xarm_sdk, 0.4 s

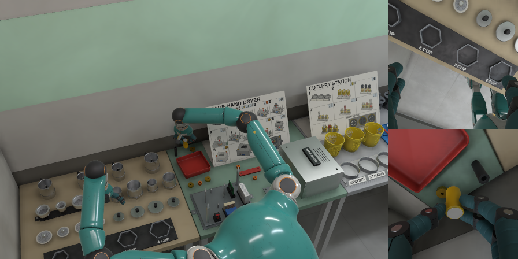R 666 -236 957, 16 -26 -95, 86 50 1, 15, tips 0 -16 145, 12 16 146, -12 15 147. L 485 328 1085, 0 0 -100, 0 -100 0, 126, tips 0 75 145, 12 -74 147, -12 -74 147. Base. Camera -419 701 2346, 54 -50 -68, -68 -73 -1
right.set_servo_cartesian([666.4, -236.1, 957.0, 179.4, 18.0, 120.0])
right.set_gripper_position(100)
right.move_thumb(0.0, -16.5, 144.7)
right.move_index(11.5, 15.9, 146.4)
right.move_middle(-11.5, 15.1, 146.6)
left.set_servo_cartesian([484.6, 327.8, 1085.2, 180.0, 0.0, 0.0])
left.set_gripper_position(850)
left.move_thumb(0.0, 75.1, 145.4)
left.move_index(11.5, -74.0, 146.6)
left.move_middle(-11.5, -74.0, 146.6)
base.move(0.0, 0.0, 0.0)

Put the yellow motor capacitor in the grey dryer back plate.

right.set_servo_cartesian([587.9, -201.5, 988.6, 178.5, 17.3, 124.9])
right.set_gripper_position(4)
right.move_thumb(0.0, -5.0, 139.9)
right.move_index(11.5, 6.2, 143.2)
right.move_middle(-11.5, 4.5, 142.8)
left.set_servo_cartesian([484.4, 327.8, 1085.2, 180.0, 0.0, 0.0])
